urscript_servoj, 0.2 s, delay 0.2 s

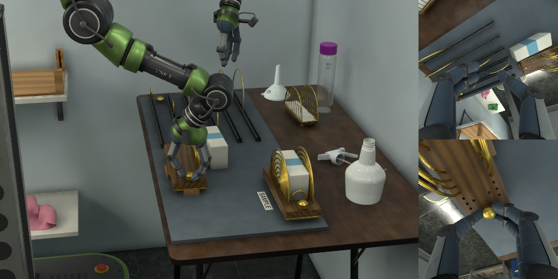R joints 13 8 58 6 -105 9, 393 -279 65, 0 0 -100, 93 -37 0, 13, tips 0 -16 144, 12 14 145, -12 14 146. L joints -12 22 71 39 -105 76, 551 50 250, 0 -1 -100, -53 -85 1, 31, tips 0 25 145, 12 -23 146, -12 -24 146. Torso joints 838. Base. Camera 179 -1815 888, 15 89 -43, 99 -17 1
servoj([0.2191, 0.1360, 1.0145, 0.1064, -1.8386, 0.1567]) # right
rq_move(228) # right
set_thumb([0.000, -0.016, 0.144]) # right
set_index([0.012, 0.014, 0.145]) # right
set_middle([-0.012, 0.014, 0.146]) # right
servoj([-0.2125, 0.3795, 1.2409, 0.6810, -1.8306, 1.3319]) # left
rq_move(192) # left
set_thumb([0.000, 0.025, 0.145]) # left
set_index([0.012, -0.023, 0.146]) # left
set_middle([-0.012, -0.024, 0.146]) # left
set_torso([0.838])
set_base([0.000, 0.000, 0.0000])

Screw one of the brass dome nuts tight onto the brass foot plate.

servoj([0.3831, 0.0154, 1.1693, 0.5867, -1.5802, 0.9236]) # right
rq_move(255) # right
set_thumb([0.000, -0.003, 0.139]) # right
set_index([0.012, 0.007, 0.142]) # right
set_middle([-0.012, 0.005, 0.141]) # right
servoj([-0.2132, 0.3783, 1.2427, 0.6807, -1.8306, 1.3327]) # left
